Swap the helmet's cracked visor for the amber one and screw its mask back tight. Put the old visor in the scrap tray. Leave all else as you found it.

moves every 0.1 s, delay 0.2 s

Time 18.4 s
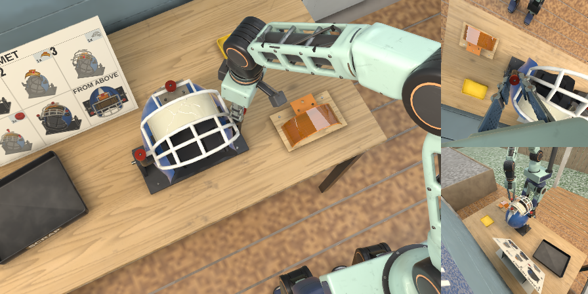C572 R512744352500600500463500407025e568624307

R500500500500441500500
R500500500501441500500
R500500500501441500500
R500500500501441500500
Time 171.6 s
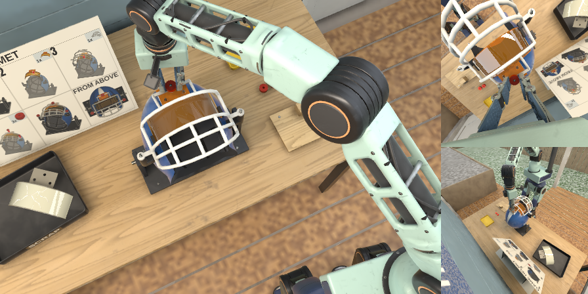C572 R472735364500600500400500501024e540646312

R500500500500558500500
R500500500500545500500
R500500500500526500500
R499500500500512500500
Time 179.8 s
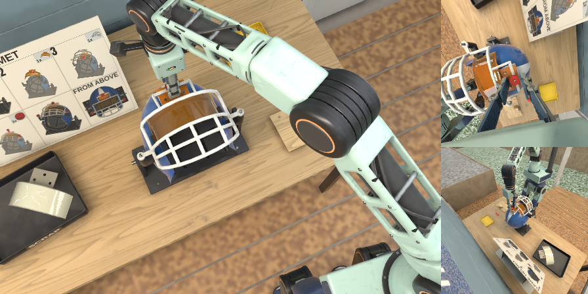C572 R472734364500600500461500592032e537645307

R523487525500474500503
R532505533500461500500
R537518535500452500500
R537524530500448500500
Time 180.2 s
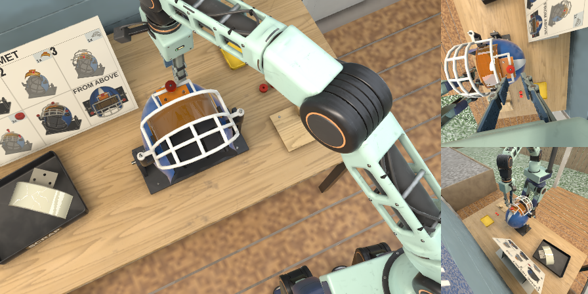C572 R477724369500600500443500582034e541643309

R536529526501447500500
R535533523501447500500
R535536521501446500500
R534538519501446500503e526511522
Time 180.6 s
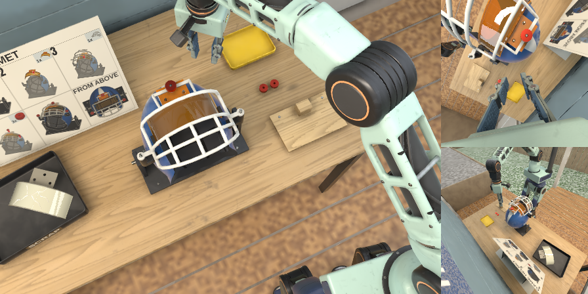C572 R494734382500600500402500521035e551645319

R533539516501447500500
R532540514500450500500
R532542513500451500500
R530542512501454500500
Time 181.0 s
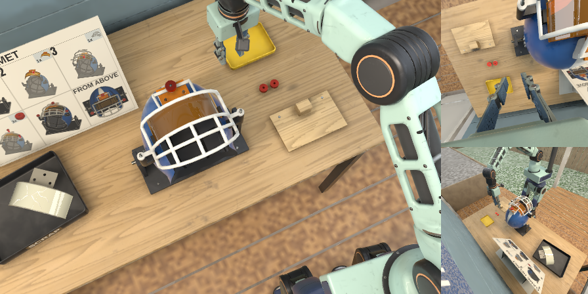C572 R509751390500600500417500444038e561649328

R531544510501456500500
R529543509501459500500
R530544508501462500500
R528544506501466500500
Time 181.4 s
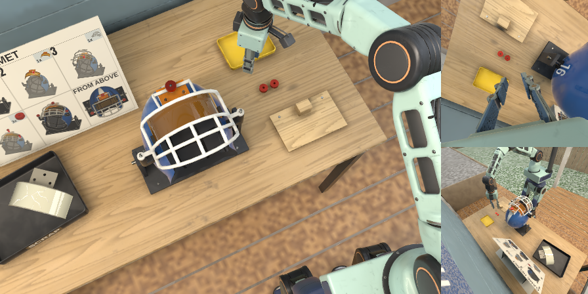C572 R522769395500600499473499404038e571658336

R526542505501471500500
R524539504500475500500
R518528504500482500500
R510517502501490500500
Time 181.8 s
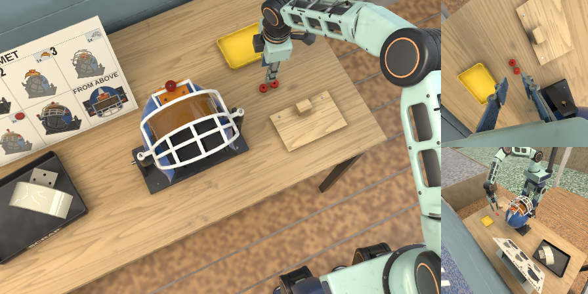C572 R534788398500600500525500403038e579669341

R505508501501495500500
Re504503501
R500500500
hold
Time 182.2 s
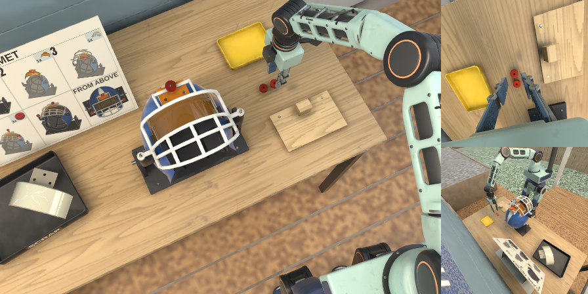C572 R540797399500600500543500410038e582675343

R500501500
R500507500
R500515500500500500497
R500520499
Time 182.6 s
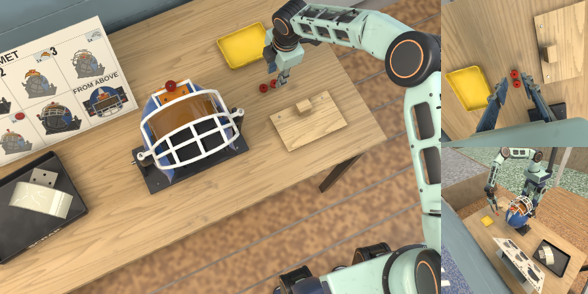C572 R540797399500600500543500410038e583676343

R501522500
R500518500
R500512500
R500505500501501500500
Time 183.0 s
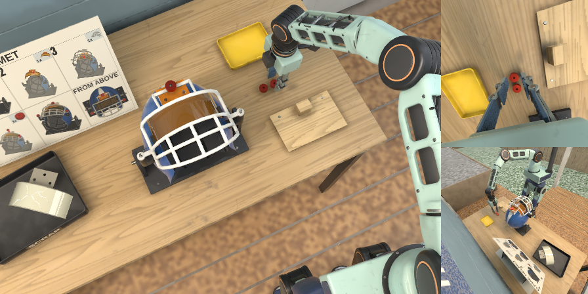C572 R540805399500600500543500410035e582681344

hold
R500500500
R500500500500500500465
hold
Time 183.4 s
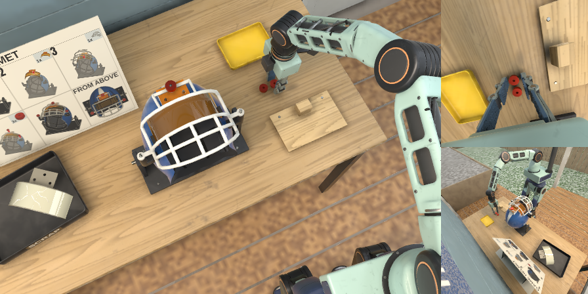C572 R540809399500600500542500409035e581684344

hold
hold
hold
hold
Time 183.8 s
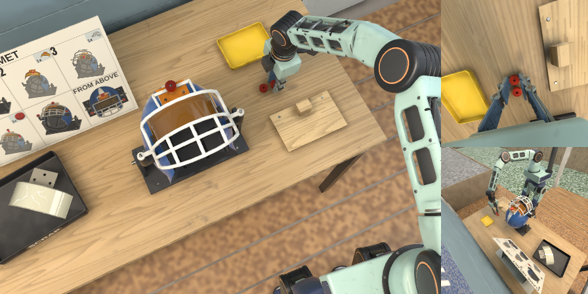C572 R540809399500600500542500409025e581684344

hold
hold
R500491501
R500479501
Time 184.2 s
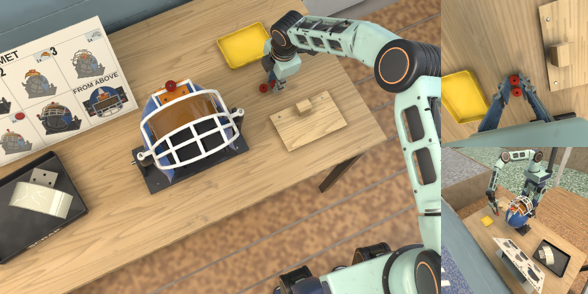C572 R540809399500600500542500409024e581684344

R497466500500499500500
R493459498
R484453497499498499500
R478452495499497499500
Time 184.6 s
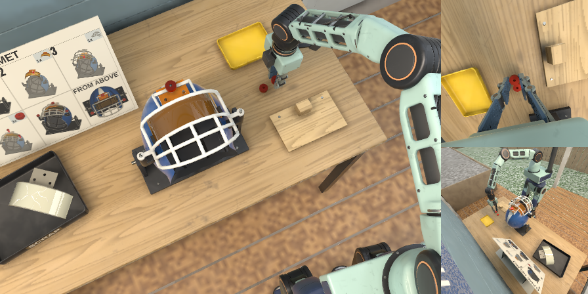C572 R540800399500600501542501409024e582677343

R474451493499496500500
R473452491499496500500
R472453489500496500500e492478491
R472455487500495500500
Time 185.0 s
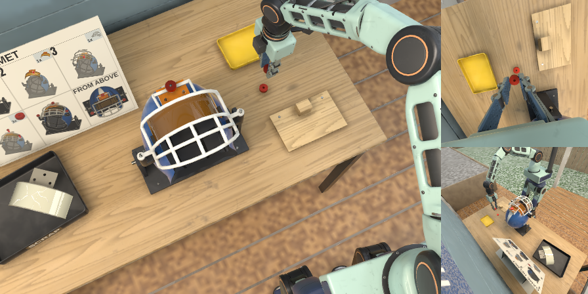C572 R531779397500600500546500411024e580664340

R472455485499494500500
R471456484499494500500
R469457483500494500500
R469458481500493500500
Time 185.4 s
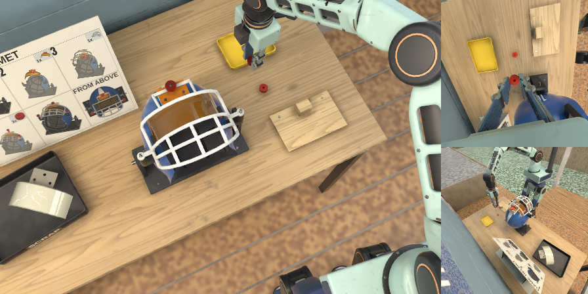C572 R519759392500600500553500415024e576654335

R469461479499493500500
R467461477499492500500
R467463475500491500500
R466465473500490500500
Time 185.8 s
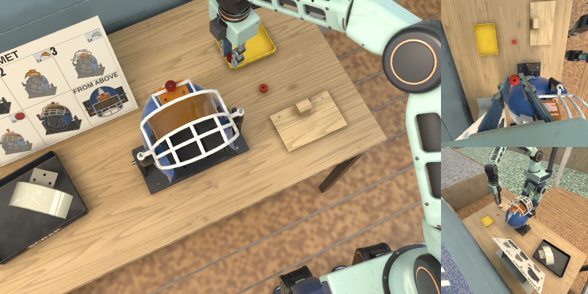C572 R505741384500600500561500421024e570647329

R466468471500489500500
R464472468500488500500
R464477465500487500500
R464482463500486500500
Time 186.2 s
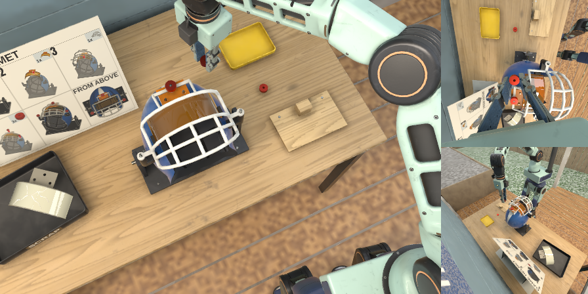C572 R490725372500600500572500431024e562642323

R465490461500485500500
R465497458500485500500e479504490
R467507456500485500500
R469516456499486500500
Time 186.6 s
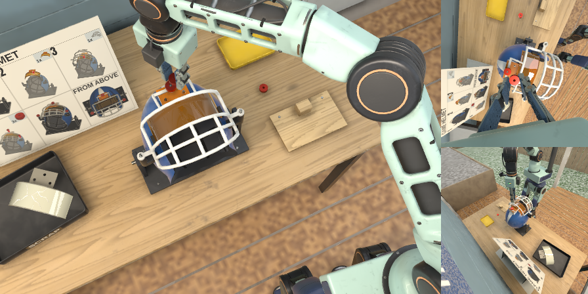C572 R474717357500600501585500447024e553641317

R474524457499487500500
R478530460500489501500
R483534466500491501500
R488533474500494501500
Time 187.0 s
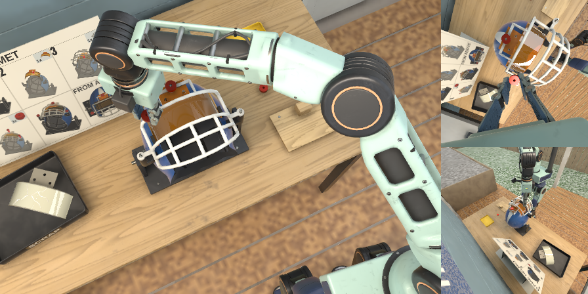C572 R461723338501600500594499466024e544644313

R493528485499497500500
R497520494
R500511500
R501504501500500501500
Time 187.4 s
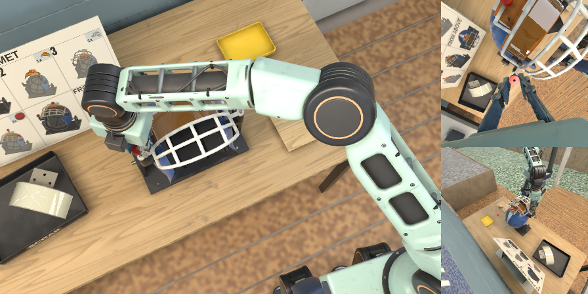C572 R455737326501600500597499476024e539648312

hold
hold
hold
R500502499
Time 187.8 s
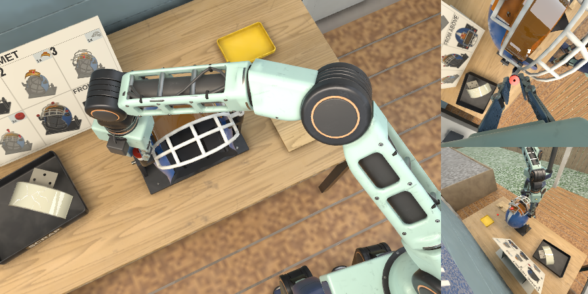C572 R455740326500600500597500476024e539649313

R500504499501499499500
R500505500
R500504500
hold
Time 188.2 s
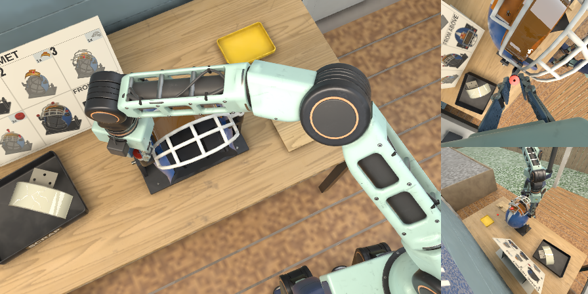C572 R455741326501600501597499477024e539649312

hold
hold
hold
R500504500
R500507500500504500500
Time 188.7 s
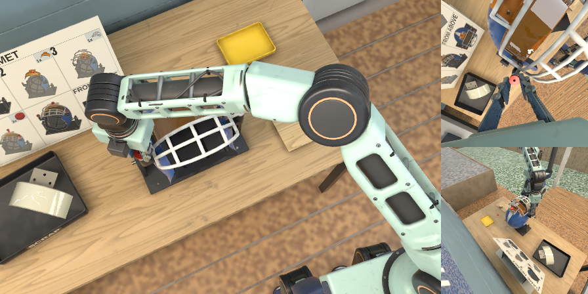C572 R455742326501600501597499477024e538649312

R500505500499525500500
R500502500500547500500e498496495
R499500500500557500500
R500500500500560500500
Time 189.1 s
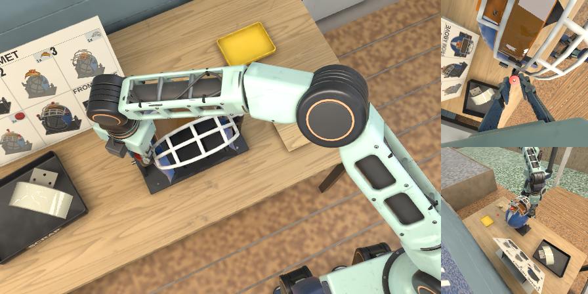C572 R455744326501600500588499453024e538650312

R500500500500561500500
R500500499500559500500
R500500499500560500500
R500500499500556500510
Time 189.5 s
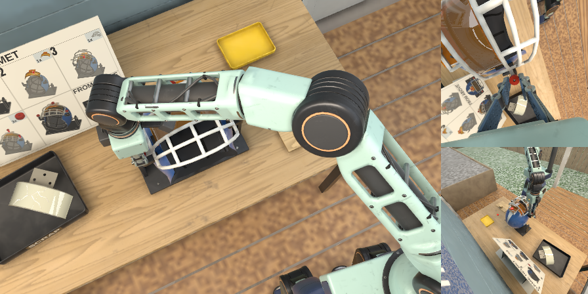C572 R455744326500600500519500402024e536646308

R500500499500534500508
R500500499500507500500
R500500500500476500500
R501500501500453500500
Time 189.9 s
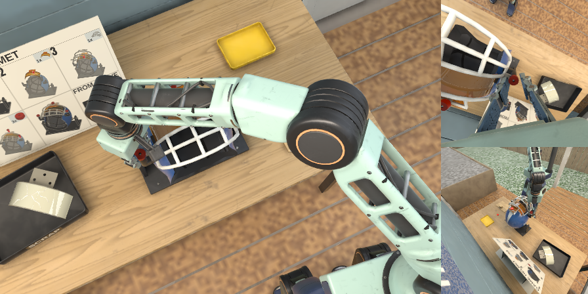C572 R455744326500600500457500410032e534644303

R500500501500443500500e506508515
R500500500500440500500
R500500500500441500500
R500500500500441500500
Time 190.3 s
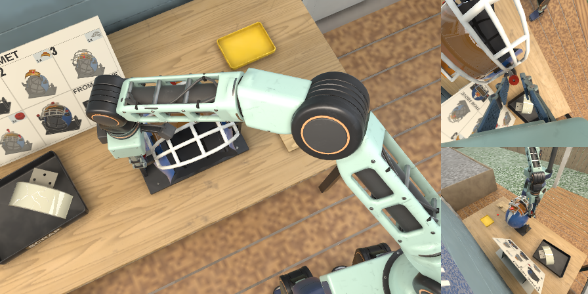C572 R455744326500600500525500403032e536646307

R500500500501441500500
R500500500501445500468
R500500500500466500500
R500500500500493500500
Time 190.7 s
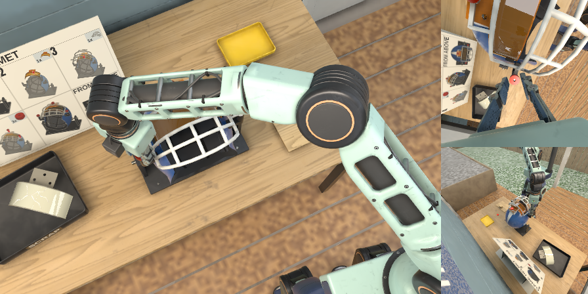C572 R455744326500600501591500458032e538649312

R499500501500524500500e499499498
R499500501500548500500
R500500500500558500500
R500500500500560500500
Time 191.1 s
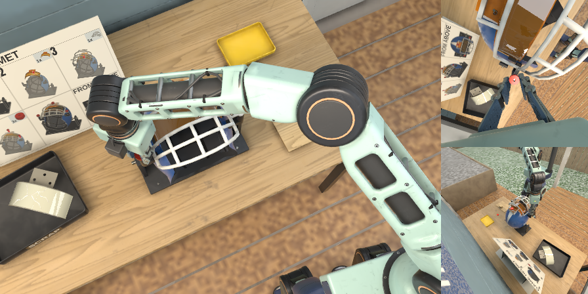C572 R455744326501600500588499453024e538650312

R500500500500560500500
R501500500500559500500
R501500499500559500500
R501499499500555500510e496495491
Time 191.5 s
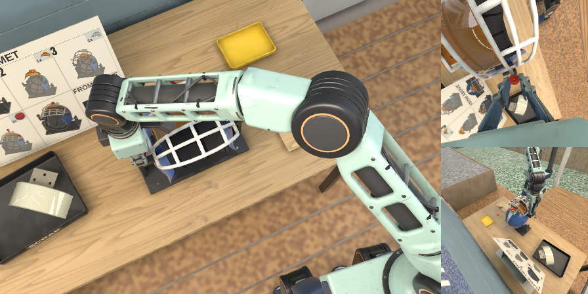C572 R455744326500600500518500402024e536646308

R501499499500533500508
R501499499500506500500
R500500499500476500500
R500501500500453500500
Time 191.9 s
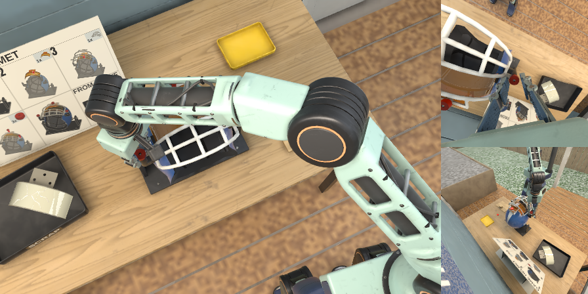C572 R455744326500600501457501410032e534644304

R500500501500443500500
R500500500500440500500
R500500500500440500500
R500500500500442500500
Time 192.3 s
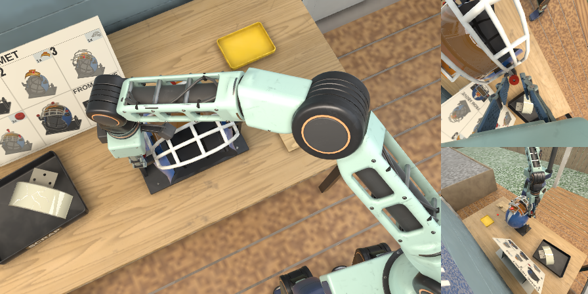C572 R455744326500600500525500403032e536646307

R500500500500442500500
R500500500501445500468e504509511
R500500500500466500500
R500500500500493500500
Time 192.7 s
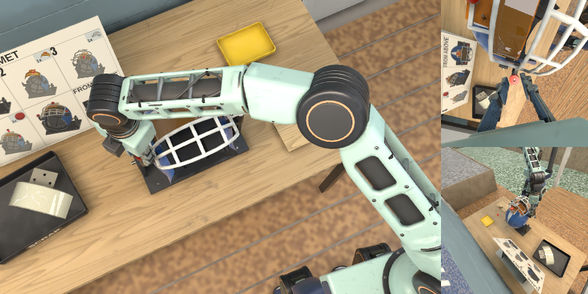C572 R455744326501600500590500457032e538649312

R499500500500524500500
R499500500500547500500
R500500500500558500500
R500500500500560500500
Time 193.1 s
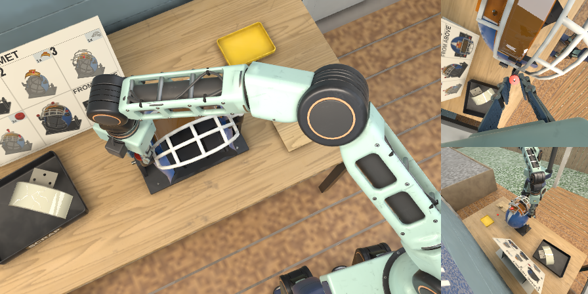C572 R455744326501600500588500452024e538650313

R500500500500559500500
R500500500500559500500e495494490
R500500499500559500500
R500500499500555500510
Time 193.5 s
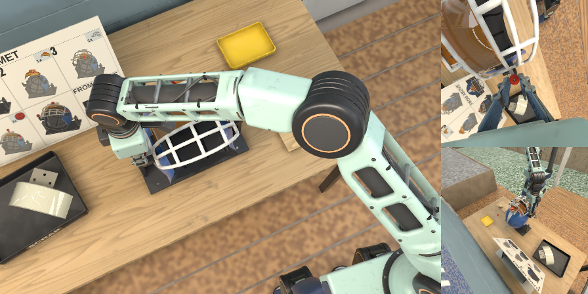C572 R455744326500600500518500402024e536646307

R500500499500534500508
R500500499500507500500
R501500500500476500500
R501500500500453499500
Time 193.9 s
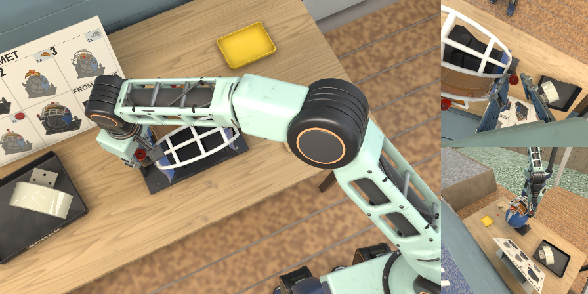C572 R455744326500600501457501410032e534644303

R500500500500443500500
R499500501500441500500
R500500501500441500500e506510514
R500500500500441500500
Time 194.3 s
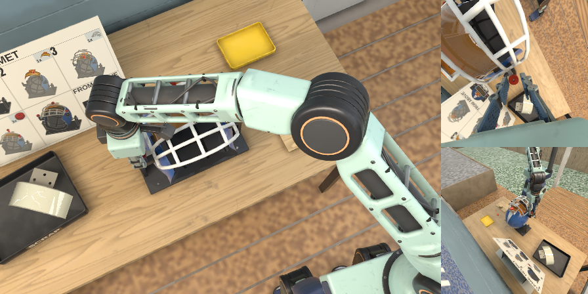C572 R455744326500600500525500403032e536645307

R500500500500440500500
R500500500500446500468
R500500500500466500500
R500500501500493500500
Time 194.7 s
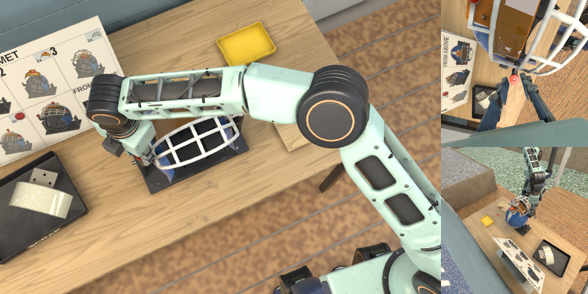C572 R455744326501600500591499458032e538649312

R499500500500524500500
R499500500500548500500
R500500500501558500500e497492491
R500500500501559500500
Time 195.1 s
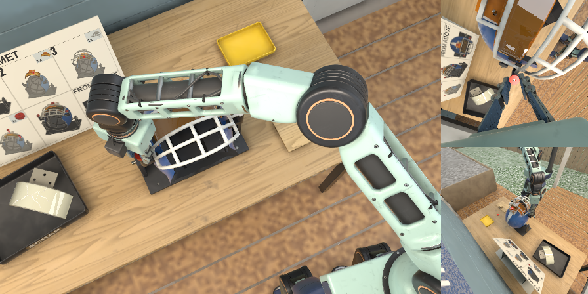C572 R455744326501600500588499452024e538650312

R500500500500560500500
R500500500500560500500
R500500499500559500500
R500500499500555500510
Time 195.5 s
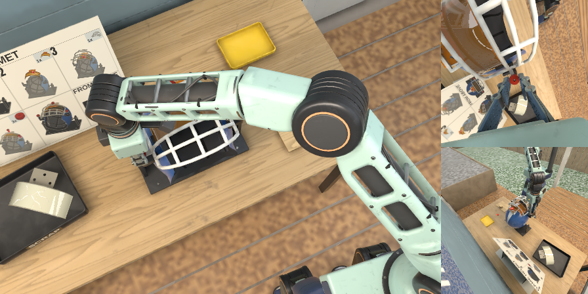C572 R455744326500600500518500402024e536647308

R500500499500533500508
R500500499500507500500
R501500500500476500500
R501500500500452500500
